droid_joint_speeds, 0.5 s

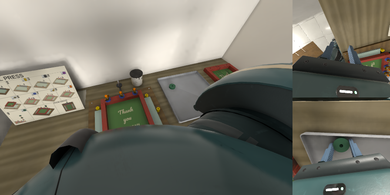R joints 35 109 -95 103 -82 31 -12, 149 -583 821, 0 -1 -100, -1 100 -1, 48. L joints 88 87 -83 129 -86 95 -92, 318 350 1036, -1 0 -100, 71 -71 -1, 45. Torso joints 445. Base. Head -31 53. Camera 93 -38 1365, 52 -31 -80, -51 -86 0

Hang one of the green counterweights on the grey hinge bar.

[0.12, 0.35, 0.45, 0.43, -0.04, 0.53, -0.32, 0.65, 0.00, -0.01, 0.00, 0.00, 0.00, 0.01, 0.00, 0.59, -0.001, 0.000, 0.000, 0.000, 0.00, 0.00]
